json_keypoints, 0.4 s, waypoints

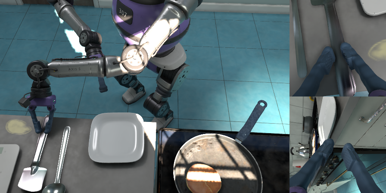R 471 244 39, 39 86 -34, -14 -31 -94, 16. L 733 240 22, 49 50 -71, 72 -69 1, 13. Camera 733 786 829, -37 -42 -83, -75 66 0
{"right": {"points": [424.6, 141.7, 79.9, 473.8, 250.0, 55.7, 468.8, 238.7, 21.9]}, "left": {"points": [674.1, 179.1, 107.5, 744.4, 228.2, 22.0, 720.6, 250.9, 21.7]}}

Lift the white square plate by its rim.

{"right": {"points": [424.7, 141.9, 79.8, 474.0, 250.1, 55.6, 468.9, 238.9, 21.8]}, "left": {"points": [643.4, 174.3, 102.9, 712.5, 223.6, 16.5, 688.5, 246.3, 16.6]}}
